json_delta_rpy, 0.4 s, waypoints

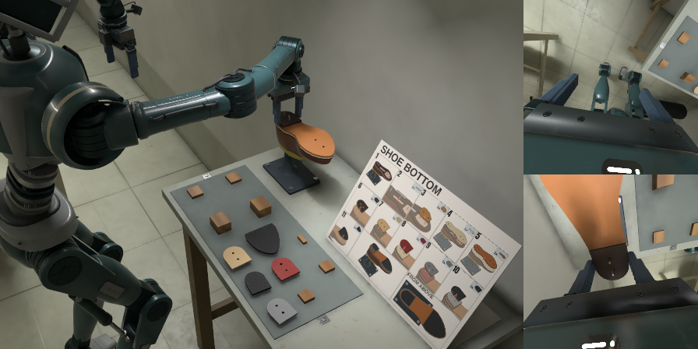R 617 -235 191, 1 0 -100, -98 21 -1, 58. L 328 130 316, 0 0 -100, 0 -100 0, 110. Base. Camera -353 -1172 1077, 53 57 -63, 73 -68 0

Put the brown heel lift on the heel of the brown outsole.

{"right": {"position": {"x": 0.0, "y": 0.0, "z": -3.7}, "rotation": {"roll": 0.1, "pitch": -0.2, "yaw": 0.0}, "grip": 0.45}, "base": {"forward": 0.0, "left": 0.2, "turn_left": 0.0}}
